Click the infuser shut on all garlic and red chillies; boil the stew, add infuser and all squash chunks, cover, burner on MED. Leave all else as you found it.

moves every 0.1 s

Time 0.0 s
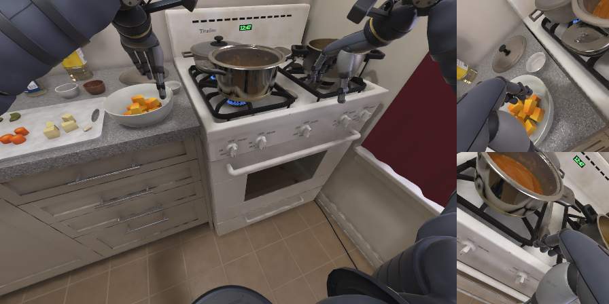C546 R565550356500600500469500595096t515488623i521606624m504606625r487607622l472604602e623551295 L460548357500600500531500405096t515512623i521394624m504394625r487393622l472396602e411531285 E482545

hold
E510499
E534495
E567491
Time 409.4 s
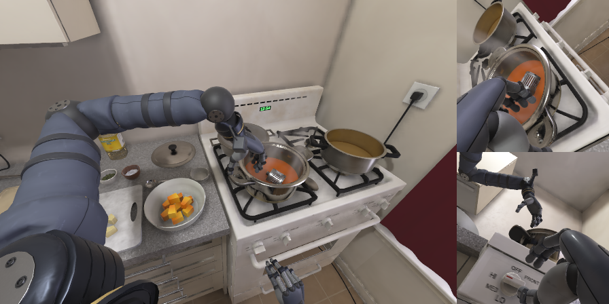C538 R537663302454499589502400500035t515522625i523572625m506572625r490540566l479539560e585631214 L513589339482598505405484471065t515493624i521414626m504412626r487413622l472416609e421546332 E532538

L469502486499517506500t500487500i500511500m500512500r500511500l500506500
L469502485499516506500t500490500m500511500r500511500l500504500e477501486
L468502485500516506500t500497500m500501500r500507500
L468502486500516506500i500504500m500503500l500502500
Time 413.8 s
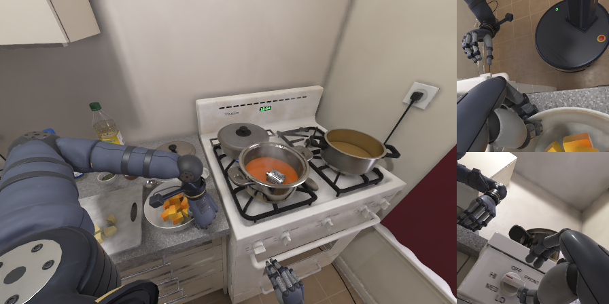C538 R537663302454499589502400500035t515522625i523572625m506572625r490540566l479539560e585631214 L476632326467588533436453561000t515458624i520446626m504445625r487451622l472449609e403559321 E532538

Li499524488m501512494r501505497
Lt506464479
hold
L501499499
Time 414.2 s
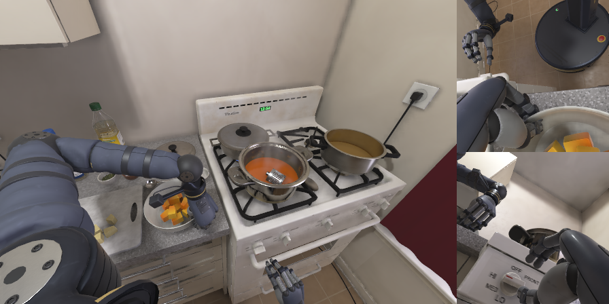C538 R537663302454499589502400500035t515522625i523572625m506572625r490540566l479539560e585631214 L476632326467589532436453561000t515458624i521446626m505445625r487453621l472449609e403559321 E532538

hold
hold
L500497500
L500491500
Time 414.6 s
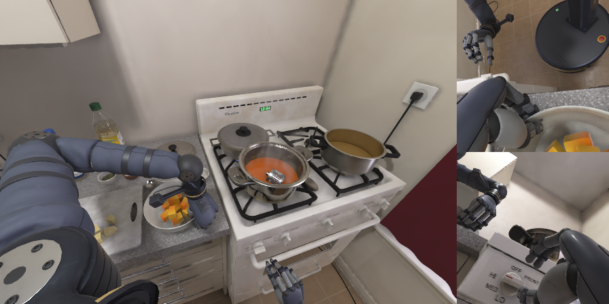C538 R537663302454499589502400500035t515522625i523572625m506572625r490540566l479539560e585631214 L476631325467589532436454561000t516458624i521446626m505445625r488453621l472449609e403558321 E532538

L500482500
L500469500
L500459499
L500454499r500501500
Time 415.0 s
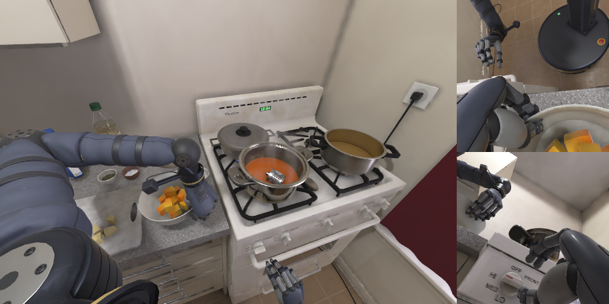C538 R537663302454499589502400500035t515522625i523572625m506572625r490540566l479539560e585631214 L476617325467589532436454561000t516458624i521446626m505446625r488454620l472449609e401556319 E532538

L500454499
L501455500
L503456500e507487505
L511457500e514484512
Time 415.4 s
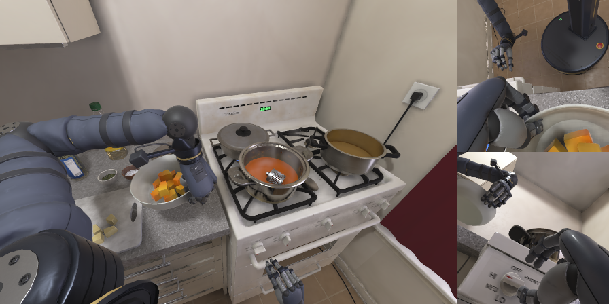C539 R537663302454499589502400500035t515522625i523572625m506572625r490540566l479539560e585631214 L477597325468589533436454561000t516458624i521446626m505446625r487454621l472449609e402552319 E532538

L520461499e525484519
L534472498500501502500e536481526
L546484497500502502500
L553492497501503501500
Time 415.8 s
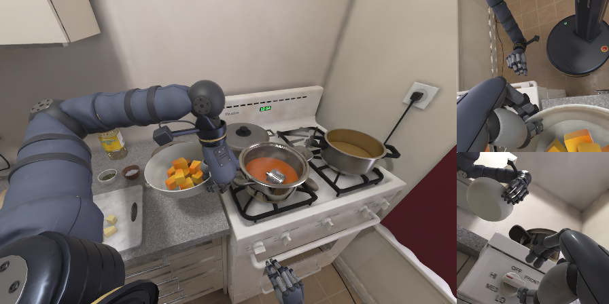C538 R537663302454499589502400500035t515522625i523572625m506572625r490540566l479539560e585631214 L493587324467589533438454563000t516458624i521446626m505446625r488454621l472449609e416544329 E532538

L554498496
L553500496501502500500t504464479i498525487r501500500
L552500497500503500500e555489514
L553499497500503500500
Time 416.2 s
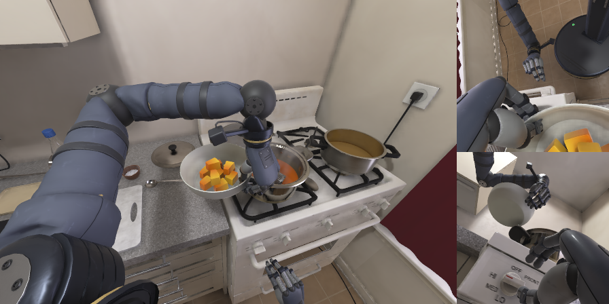C539 R537663302454499589502400500035t515522625i523572625m506572625r490540566l479539560e585631214 L517587323468589534440454566000t516458624i520446626m505446625r488453621l472449609e440540338 E532538

L553499497501502500500t504464479r500502499
L553499496501502500500
L553499496501502500500
L553500497501503500500e553496495
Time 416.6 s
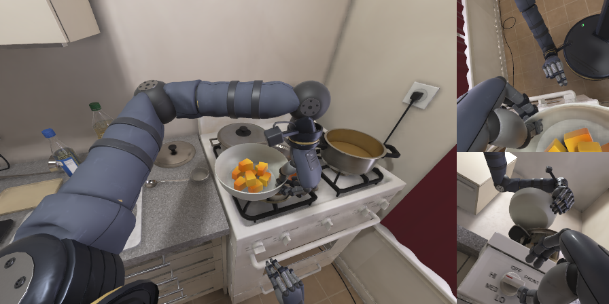C539 R537663302454499589502400500035t515522625i523572625m506572625r490540566l479539560e585631214 L540587322469589535442454567000t516458624i520446626m505446625r488454621l472449609e464538340 E532538

L553500497501503500500r500501500e552496491
L553499497501502500500e550499488
L553499497501502500500e551500484
L553499497501503500500r500499500e551501480
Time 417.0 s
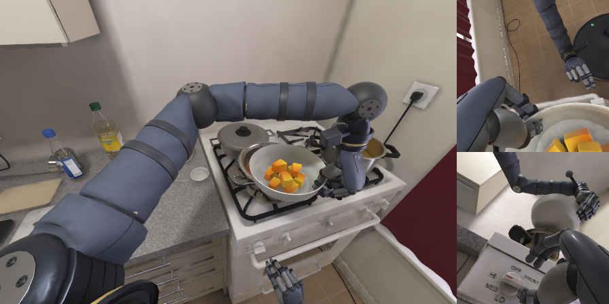C539 R537663302454499589502400500035t515522625i523572625m506572625r490540566l479539560e585631214 L564587320470589536445454569000t515458624i520446626m505446625r488454621l472449609e487538334 E532538

L552499497501503500500e549502476
L552498498502503500500e550501470
L550496499501503499500t504465479r500502499e549501466
L539489500498502496500r501504498
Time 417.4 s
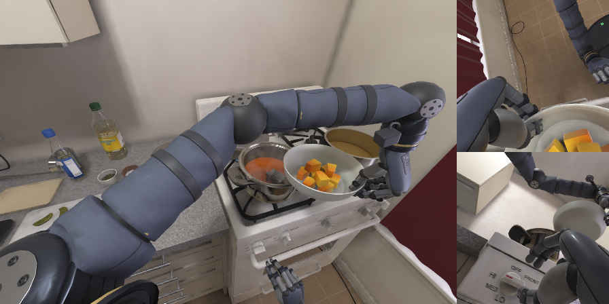C538 R537663302454499589502400500035t515522625i523572625m506572625r490540566l479539560e584631214 L586586319473589536447455572000t515458623i520446626m505446625r488453621l472449609e509539322 E532538

L525482503494501492500
L510478507491501489500r501502499
L499477509489500487500
L494476509488500487500
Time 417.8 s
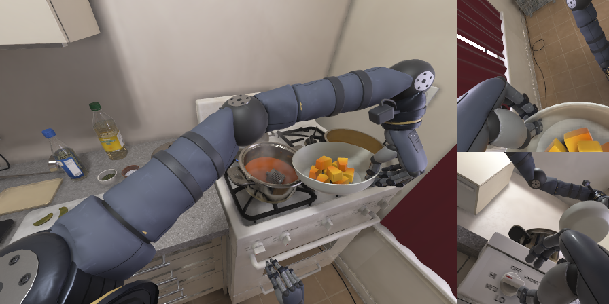C538 R537663302454499589502400500035t515522625i523572625m506572625r490540566l479539560e585631214 L591577321489597521441476577000t515458623i520446626m505446625r488454620l472449609e510539321 E532538

L492475508488500487500
L492474507488500487500
L492475507489500488500
L495485505493500493500e487501507
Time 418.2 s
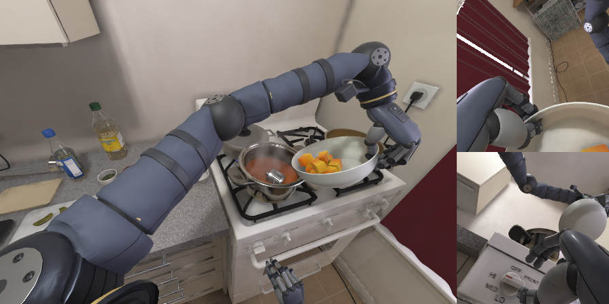C538 R537663302454499589502400500035t515522625i523572625m506572625r490540566l479539560e585631214 L588567324508600504439502580000t515458623i520446626m505446625r488454620l472449609e500542329 E532538

L498494502
L500498499500500500500t503465480i498526486
hold
L500500499501500501500
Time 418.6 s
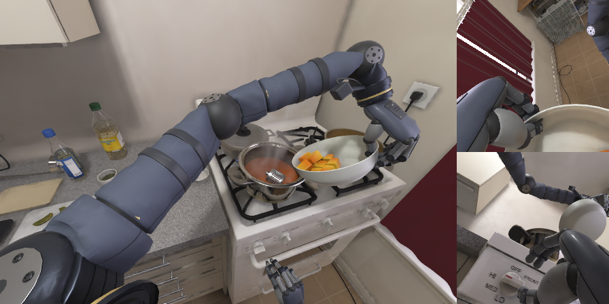C538 R537663302454499589502400500035t515522625i523572625m506572625r490540566l479539560e584631214 L588566324509600503439504580000t516458624i522446626m505446625r488454621l472449609e498542330 E532538

L498498501500500500500i497524487
L491492507496500496500
L484487514491500491500
L480485519488500488500
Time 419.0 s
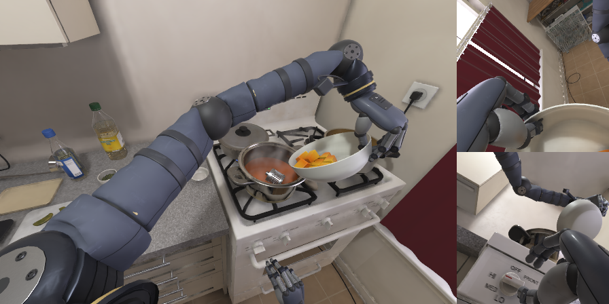C538 R537663302454499589502400500035t515522625i523572625m506572625r490540566l479539560e585631214 L583562328521597491441521578000t516458623i522446626m505446625r488454621l472449609e490546335 E532538

L479485519487500487500
L479485518487500487500
L480486517488500487500e476517509
L481489518488500488500e479516507
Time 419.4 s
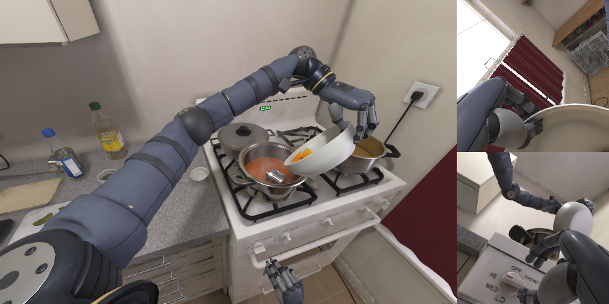C538 R537662302454499589502400500035t515522625i523572625m506572625r490540566l479539560e585631214 L576556335539589475447544572000t516458623i522446626m505446625r488454621l472449609e482552338 E532538

L480492519488500488500e482519505
L479494520487500487500e483521504
L479496520487501487500e484520502
L481496518489501488500
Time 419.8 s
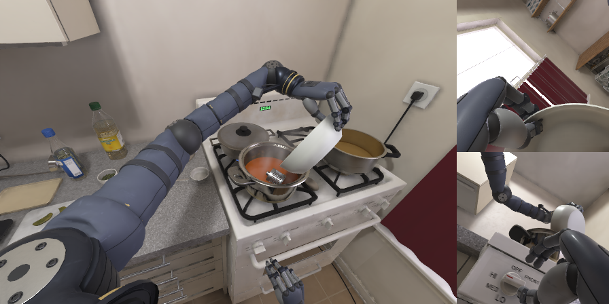C539 R537662302454499589502400500035t515522625i523572625m506572625r490540566l479539560e585631214 L568553343555573458458567562000t515458624i522446626m505446625r488454621l472449609e475561340 E532538

L483496516490500489500
L485498513490500490500e497523497
L487500511490500491500e501525495
L489501511491500491500r500503498e502521495
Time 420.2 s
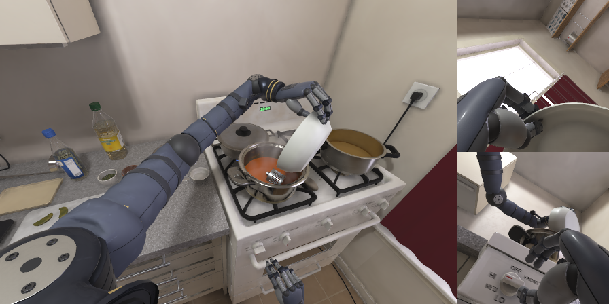C538 R537663302454499589502400500035t515522625i523572625m506572625r490540566l479539560e585631214 L562553349566554448471582549000t515458624i522447625m505446625r488454620l472449609e473574338 E532538

L489500510491500491500e504520495
L490500508491500491500e505521494
L491501508491500491500e506520493
L491503508491501491500e508517493
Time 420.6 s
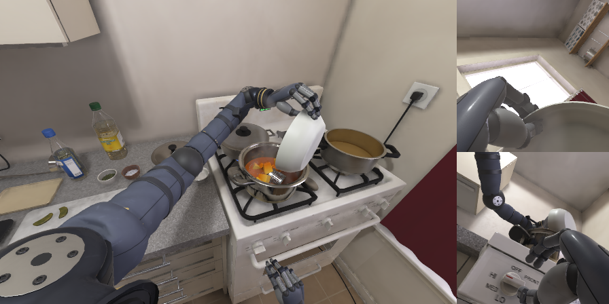C538 R537663302454499589502400500035t515522625i523572625m506572625r490540566l479539560e585631214 L558552353572539442482591538000t515458624i522447625m505446625r488454620l472449609e474580337 E532538

L491503509491501491500e508516491
L489503510491500491500e507516492
L488503511491500490500
L488502511491500490500
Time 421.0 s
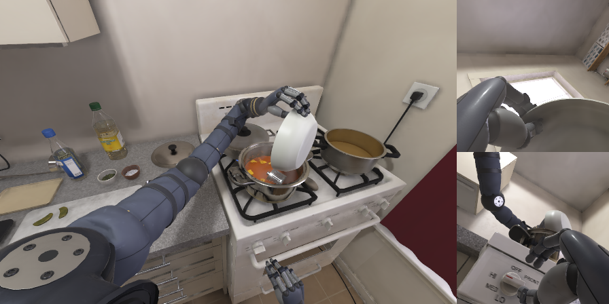C538 R537663302454499589502400500035t515522625i523572625m506572625r490540566l479539560e585631214 L553553358576517438498597523000t515458623i522447625m505446625r488454620l472449609e478588333 E532538

L487502512491500491500e508509494
L485503513491500491500e508508494
L485504514491500491500e505504497
L484504516491500491500e505501498
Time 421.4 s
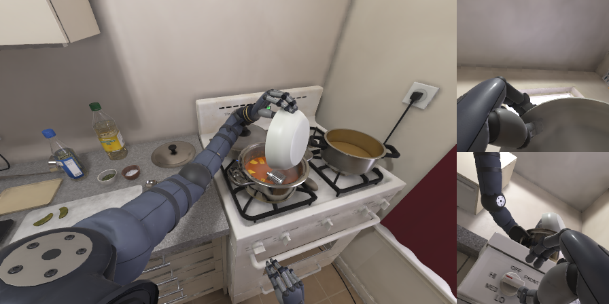C538 R537663302454499589502400500035t515522625i523572625m506572625r490540566l479539560e584631214 L547554364577500437509599511000t515458623i522447625m505446625r488454620l472449609e480590331 E532538

L484503515492500491500e507500498
L491501508495500494500
hold
Lt503466481
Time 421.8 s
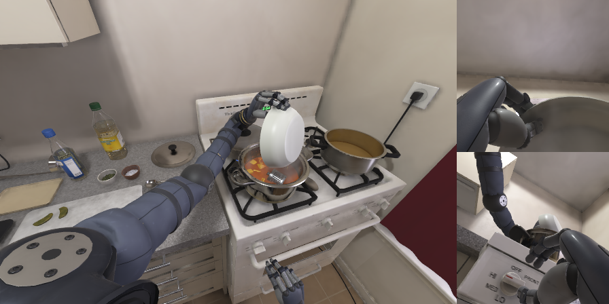C538 R537663302454499589502400500035t515522625i523572625m506572625r490540566l479539560e585631214 L543554367577490437516599505000t515458623i522447625m505446625r488454620l472449609e482590331 E532538

L500500499
hold
hold
hold
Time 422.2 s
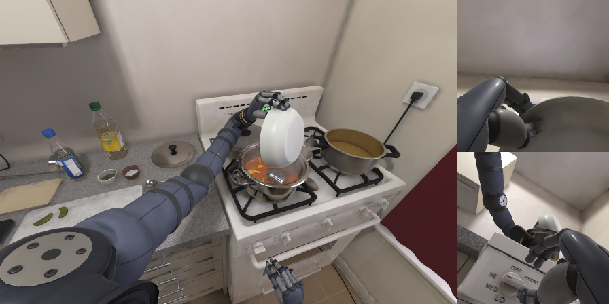C538 R537663302454499589502400500035t515522625i523572625m506572625r490540566l479539560e585631214 L543554367577491437516599505000t516458623i522447625m505446625r488454620l472449609e482590330 E532538

hold
L502498498
L510493490505500505500
L519488482510501511500
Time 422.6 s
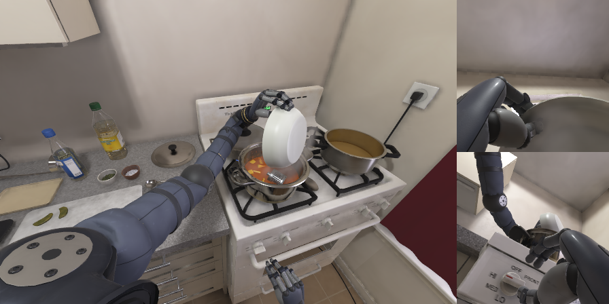C539 R537663302454499589502400500035t515522625i523572625m506572625r490540566l479539560e585631214 L547553364577498437511599510000t516458623i522447625m505446625r488454620l472449609e482590330 E532538

L522486479513500513500
L521489479513500513500
L518493481513500514500
L516495484513500514500
